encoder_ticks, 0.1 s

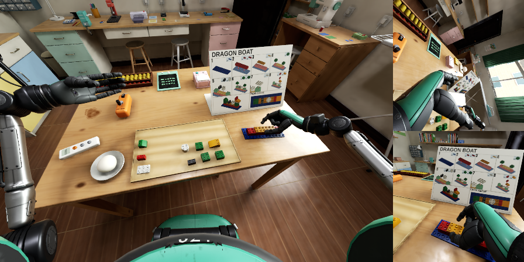R joints 0 55 4 98 95 -46 -8, 499 -324 64, 7 58 -81, 98 9 15, 18, tips 18 24 124, 16 73 125, 7 43 71, -10 40 62, -21 40 56. L joints 17 27 21 108 97 -76 60, 497 239 300, 0 -99 13, -93 5 37, 96, tips 15 12 123, 21 -106 124, 4 -106 125, -13 -107 122, -28 -104 102. Torso joints 229. Base. Head -2 44. Camera 142 -3 512, 61 -2 -79, -3 -100 0
2045,2670,2094,3167,3128,1522,1955,18,18,24,124,16,73,125,7,43,71,-10,40,62,-21,40,56,2244,2357,2292,3272,3156,1182,2727,96,15,12,123,21,-106,124,4,-106,125,-13,-107,122,-28,-104,102,229,0,0,2048,2027,2553

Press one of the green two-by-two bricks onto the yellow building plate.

2002,2684,2084,3253,3081,1544,2046,24,16,20,124,16,74,125,6,43,73,-10,40,64,-21,41,57,2243,2356,2291,3271,3156,1182,2727,96,15,12,123,21,-106,124,4,-106,125,-13,-107,122,-28,-104,102,229,0,0,2048,2026,2553
